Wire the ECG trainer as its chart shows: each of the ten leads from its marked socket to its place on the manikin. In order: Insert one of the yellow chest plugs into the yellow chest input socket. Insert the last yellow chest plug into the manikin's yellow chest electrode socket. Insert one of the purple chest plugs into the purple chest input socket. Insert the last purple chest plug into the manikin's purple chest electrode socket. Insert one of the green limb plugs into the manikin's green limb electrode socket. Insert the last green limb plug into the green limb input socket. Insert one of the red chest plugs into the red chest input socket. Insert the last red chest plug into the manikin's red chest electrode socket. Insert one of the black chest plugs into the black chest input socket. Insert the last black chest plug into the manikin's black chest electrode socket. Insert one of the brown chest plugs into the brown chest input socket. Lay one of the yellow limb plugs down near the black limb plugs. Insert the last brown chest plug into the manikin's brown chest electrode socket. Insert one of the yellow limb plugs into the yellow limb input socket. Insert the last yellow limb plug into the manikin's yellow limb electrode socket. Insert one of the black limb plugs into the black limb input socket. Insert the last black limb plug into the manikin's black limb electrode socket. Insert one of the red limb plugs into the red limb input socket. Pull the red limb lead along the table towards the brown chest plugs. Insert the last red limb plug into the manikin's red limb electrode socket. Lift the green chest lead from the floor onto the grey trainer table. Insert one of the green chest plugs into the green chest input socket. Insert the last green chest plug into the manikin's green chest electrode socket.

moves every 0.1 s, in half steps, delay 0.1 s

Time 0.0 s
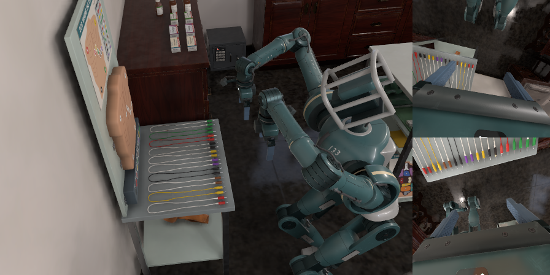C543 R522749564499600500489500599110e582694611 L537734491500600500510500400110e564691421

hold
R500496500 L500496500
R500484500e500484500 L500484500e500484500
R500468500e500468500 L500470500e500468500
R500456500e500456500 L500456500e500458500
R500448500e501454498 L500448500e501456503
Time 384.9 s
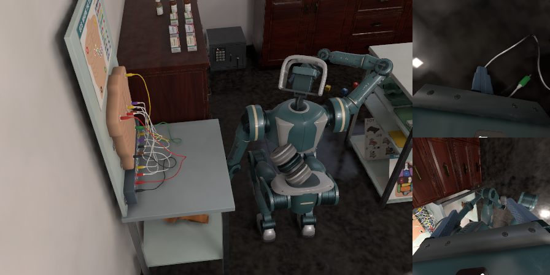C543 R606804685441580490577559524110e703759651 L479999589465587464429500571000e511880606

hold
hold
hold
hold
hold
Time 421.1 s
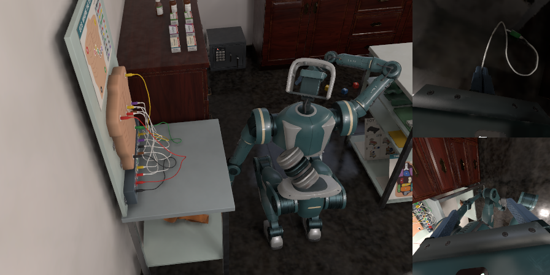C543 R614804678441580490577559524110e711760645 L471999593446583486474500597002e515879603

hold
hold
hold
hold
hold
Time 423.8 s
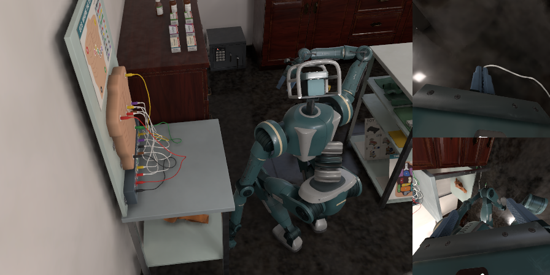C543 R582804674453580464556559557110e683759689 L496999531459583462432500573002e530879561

B496492573
B496492567
B497493560
B498494553
B498496542
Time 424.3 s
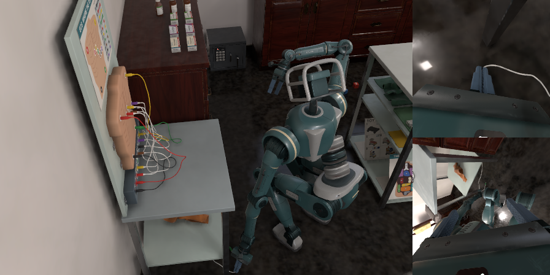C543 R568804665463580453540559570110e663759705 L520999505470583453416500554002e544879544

B498497532
B499498520
hold
hold
hold
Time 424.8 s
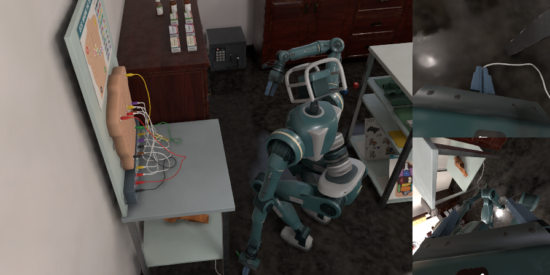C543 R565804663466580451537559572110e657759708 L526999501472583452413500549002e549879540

B500500501
hold
R500496500 L500496500e500496500
R500490500 L500490500e500490500
R500482500e500482500 L500482500e500482500
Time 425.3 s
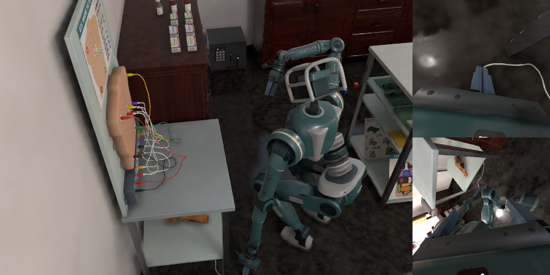C543 R565803663466580451536559572110e657759708 L526998501472583451413500549002e549878540

R500476500e500476500 L500476500e502476501
R500470500e500468500 L500468500e502468501
R500464500e500462500 L502462501e502462501
R500456500e500458500 L500456500e490454493
R500450500e501456498 L500450500e473444482
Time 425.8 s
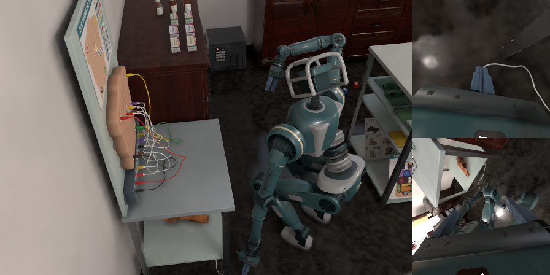C543 R565794663466580451536559572110e657750708 L526989501472583451413500549002e548869539

R500446500e499454497 L500446500e467440477
R500454500e500456500 L500452500e486448488
R500458500e500458500 L500456500e496456498
R500458500e500458500 L500458500e502458501
R500458500e500458500 L498456499e500456500
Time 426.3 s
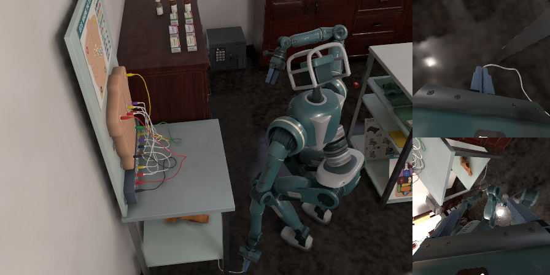C543 R565781663466580451536559572110e657738708 L526976501472583451413500549002e544856536

R500458500e500458500 L503458499e500458500
R500460500e500458500 L500460500e503460504
R500458500e500458500 L500458500e500458500
R500460500e500458500 L500458500e502458501
R500458500e500458500 L498456499e498456499
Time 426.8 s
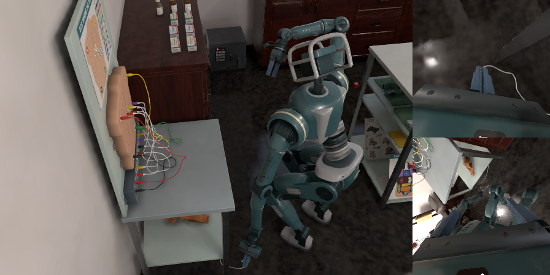C543 R565770663466580451536559572110e657727708 L526965501472583451413500549002e544845536

R500458500e500458500 L502458501e502458501
R500458500e500458500 L500460500e504460502
R500460500e500458500 L500460500e504460502
R500456500e500458500 L500456500e496456498
R500456500e500458500 L500456500e496456498
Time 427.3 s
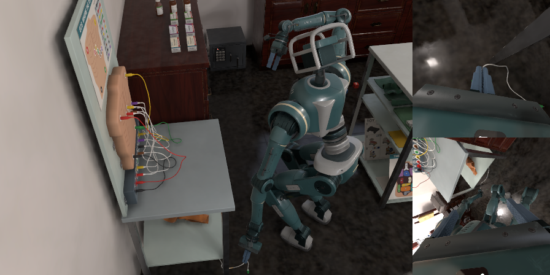C543 R565759663466580451536559572110e657716708 L526954501472583451413500549002e544833536

R500458500e500458500 L500458500e500458500
R500462500e500458500 L500460500e504460502
R500458500e500458500 L500456500e498456499
R500458500e500458500 L500458500e500458500
R500458500e500458500 L498458499e504460502
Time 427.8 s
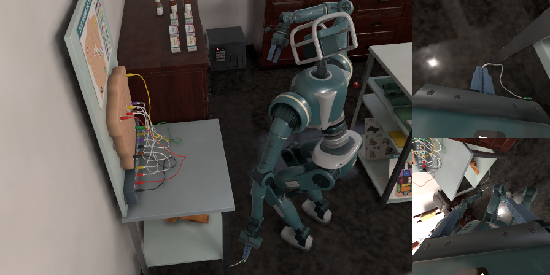C543 R565746663466580451536559572110e657705708 L526942501472583451413500549002e544822536

R500458500e500458500 L502458501e502458501
R500456500e500456500 L500456500e498456499
R500458500e500458500 L500458500e502460501
R500460500e500458500 L500460500e504460502
R500460500e500458500 L500458500e502458501
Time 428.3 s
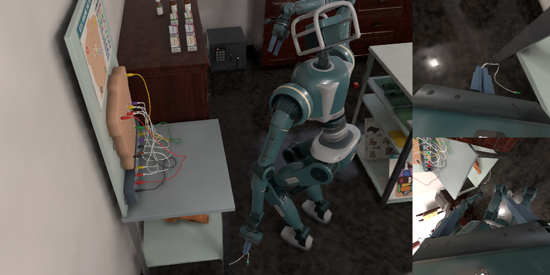C543 R565735663466580451536559572110e657693708 L526930501472583451413500549002e544811536

R500456500e500456500 L500456500e496456498
R500456500e500458500 L500456500e500456500
R500456500e500458500 L500458500e502458501
R500460500e500458500 L500460500e504460502
R500458500e500458500 L500458500e500458500
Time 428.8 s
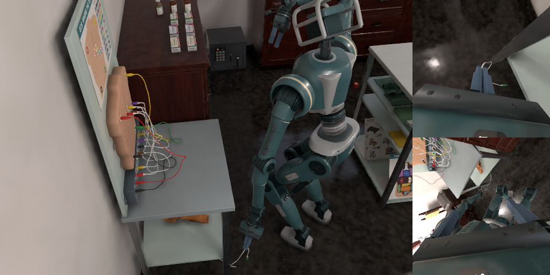C543 R565724663466580451536559572110e657682708 L526919501472583451413500549002e544800536

R500458500e500458500 L500458500e498456499
R500458500e500458500 L500458500e500458500
R500460500e500458500 L498460499e506462505
R500466500e499460502 L500466500e522470515
R500472500e498464504 L500472500e535478524
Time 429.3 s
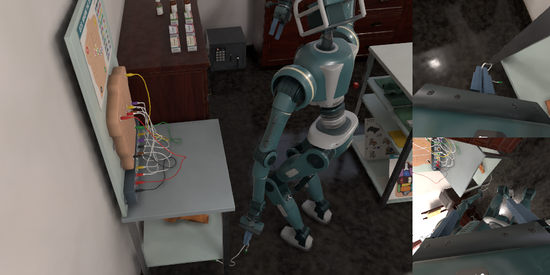C543 R565715663466580451536559572110e657671708 L526910501472583451413500549002e546790538

R500480500e499474502 L503480499e523484516
R500486500e500486500 L500486500e504488504
Le498494499
hold
hold
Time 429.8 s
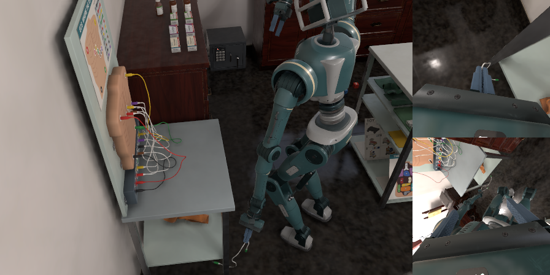C543 R565712663466580451536559572110e657668708 L526907501472583451413500549002e549787540

hold
hold
hold
B500500501
B500500508
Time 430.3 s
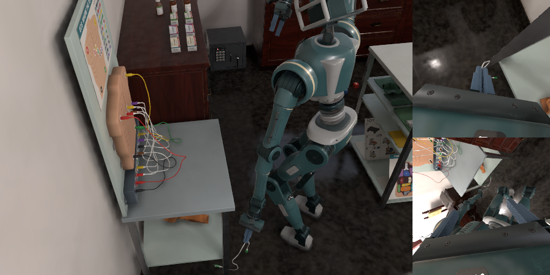C543 R565712663466580451536559572110e656668708 L526907501472583451413500549002e549787540

B501501520
B502502534
B503502546
B503502556
B503503565
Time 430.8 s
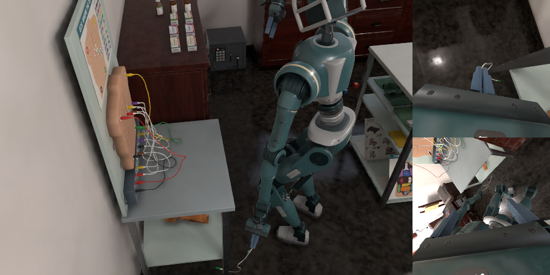C543 R554712654474580446525559576110e640668713 L540907488480583448406500535002e556787531

B503504571
B503504577
B504504579
B504504578
B504504575
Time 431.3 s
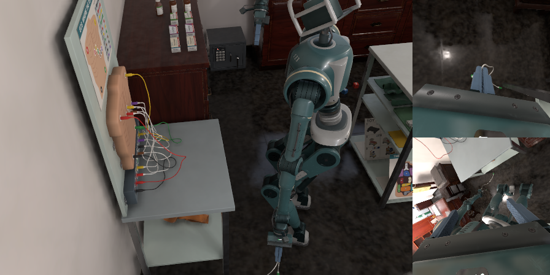C543 R537712634490580441502559580110e604667715 L571907471496583444400500508002e573787517

B503503571
B503503564
B502502554
B502502543
B502502532
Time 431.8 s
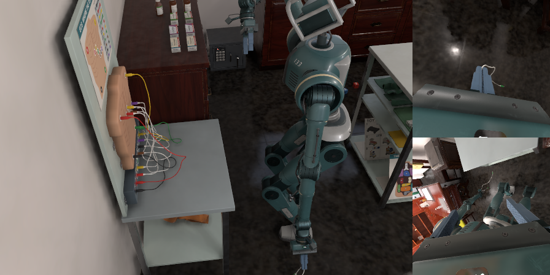C543 R530712618502580440487559579110e577667709 L594907465506583445401500488001e590787510

B501501519
hold
hold
hold
hold
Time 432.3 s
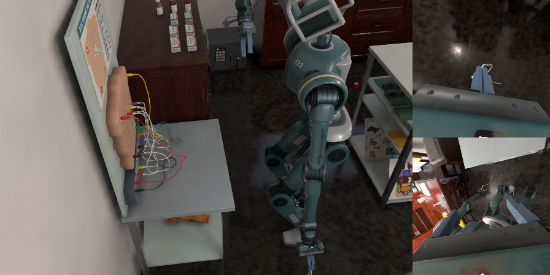C543 R529712616503580440484559579110e573668708 L598907464508583445401500485001e592787509

hold
hold
L500500500
hold
hold
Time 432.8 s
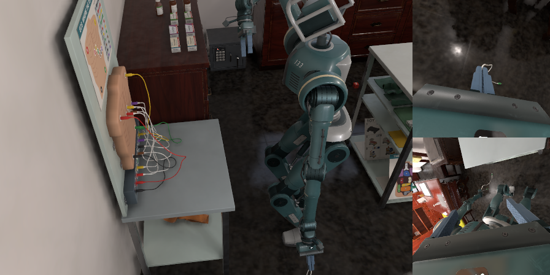C543 R529712615503580440484559579110e573668708 L598907464508583445401500485001e592787509

hold
hold
hold
hold
hold
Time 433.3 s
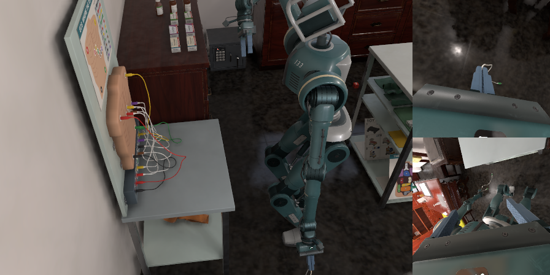C543 R529712615503580440484559579110e573668708 L598907464508583445401500485001e592787509

hold
hold
hold
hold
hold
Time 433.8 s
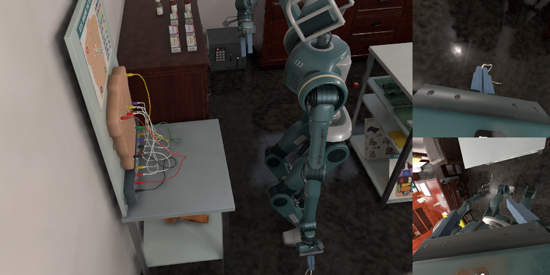C543 R529712615503580440484559579110e573668708 L598907464508583445401500485001e592787509

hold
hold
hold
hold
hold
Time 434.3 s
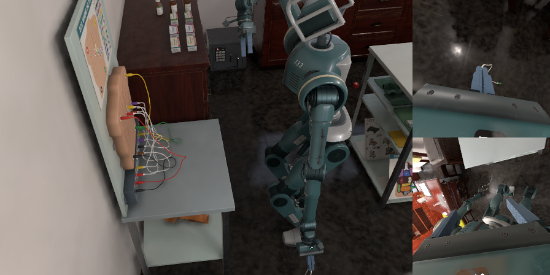C543 R529712615503580440484559579110e573668708 L598907464508583445401500485001e592787509

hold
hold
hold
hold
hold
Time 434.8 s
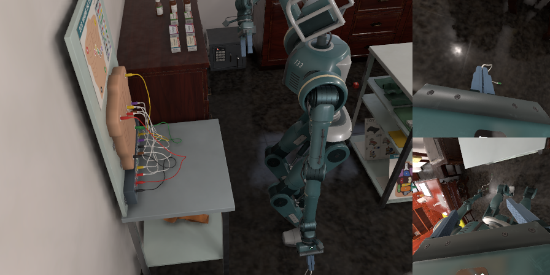C543 R529712615503580440484559579110e573668708 L598907464508583445401500485001e592787509

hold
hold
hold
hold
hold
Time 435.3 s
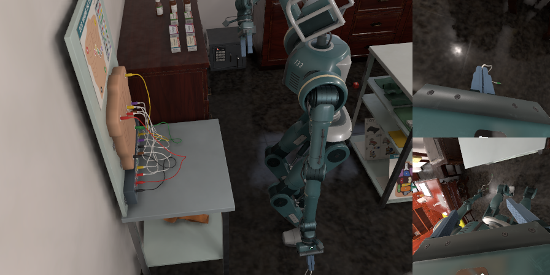C543 R529712615503580440484559579110e573668708 L598907464508583445401500485001e592787509

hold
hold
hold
L496498494499498502500
L491494487
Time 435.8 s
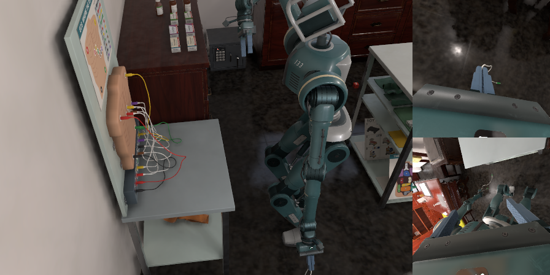C543 R529712615503580440484559579110e573668708 L598907464508583445401499484001e592787509

L480486472496494503500
L470478461495488506500
L462468446494484508500
L454460435495480511500
L443448427493476514500
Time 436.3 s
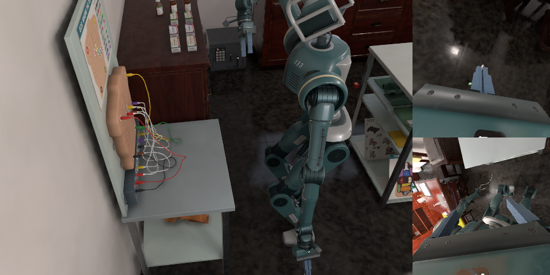C543 R529712615503580440484559579110e573668708 L588899450510581442405491471001e587782498

L434438422492472516500
L428430424491470518500
L424426429493470519500
L422424437494470521500
L422424446494472521500
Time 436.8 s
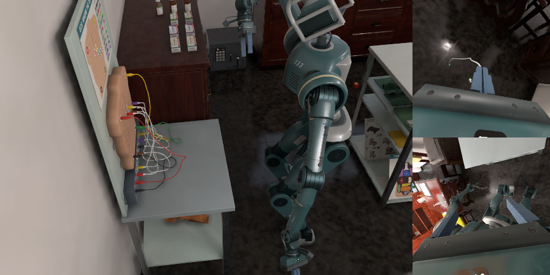C543 R529712615503580440484559579110e573668708 L568880432512578439419473448001e580767481

L416422454496472522500e476440459
L410416457496472525500e477440462
L407416463498474526500e483442467
L410420471498476526500e487450473
L408418474498476526500
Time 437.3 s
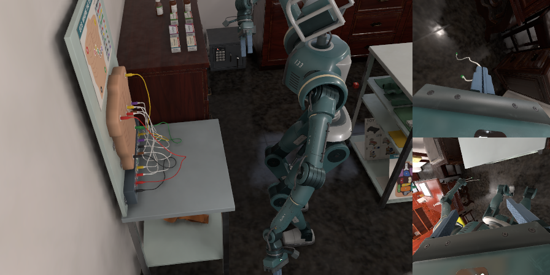C543 R529712615503580440484559579110e573667708 L544858422509579440442455432001e575751472

L408414479500478527500
L411414482502480528500
L410412484502480528500
L413412486502480528500
L412408488504480529500
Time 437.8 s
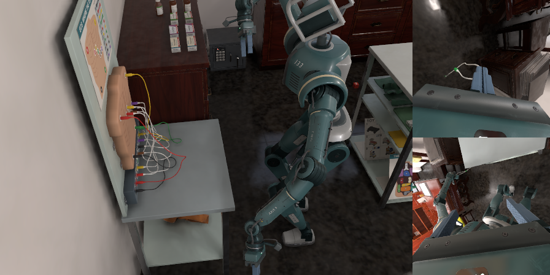C543 R529712615503580440484559579110e573668708 L522837418501582442466446423001e573741467

L416404489504482529500
L415400491505484530500
L419396493505484530500
L418390495507484530500
L425390498507484530500
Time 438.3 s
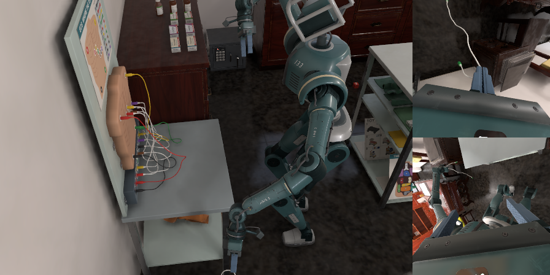C543 R529712615503580440484559579110e573668708 L500810416488583446493445417001e572733465

L433392500508486529500
L439392501508488529500e496470496
L441388502508488529500e495470497
L444382506510490529500
L445378508513490529500
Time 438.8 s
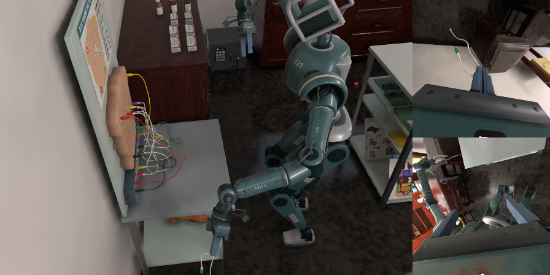C543 R529712615503580440484559579110e573667708 L483780417472582450517453413001e570726464

L451376509511492528500
L458380513511494528500
L464378514511494528500
L467372517513496527500
L469370522513498527500
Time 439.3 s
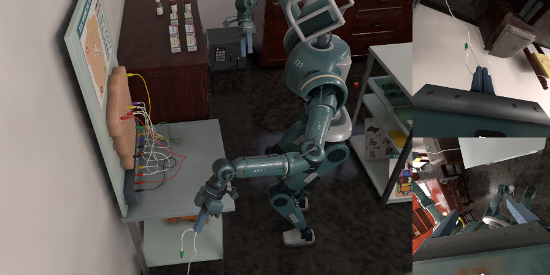C543 R529712615503580440484559579110e573667708 L472747421455578457532469410001e568720465

L474370525512500526500e488468501
L480374530510502525500e490468502
L484376532511504523500
L486372542512506521500
L487368549510510521500
